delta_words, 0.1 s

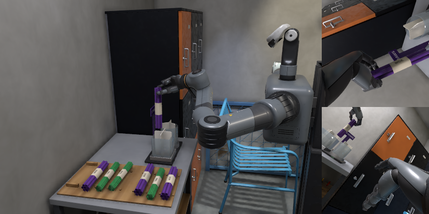R 397 601 1483, -74 62 27, -58 -78 22, 96, tips 17 -13 122, 29 106 123, 6 107 125, -18 107 121. L -19 321 1263, -95 32 1, -1 1 -100, 31, tips 17 -24 123, 26 -71 125, 6 -72 124, -14 -42 57. Base. Camera 663, -1 30 95, 100 4 0

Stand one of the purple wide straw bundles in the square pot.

R right 0t500500500 L down 3 near 1 tipright 1 close 15t501487497i499508498m500506499r500501500 B500500500
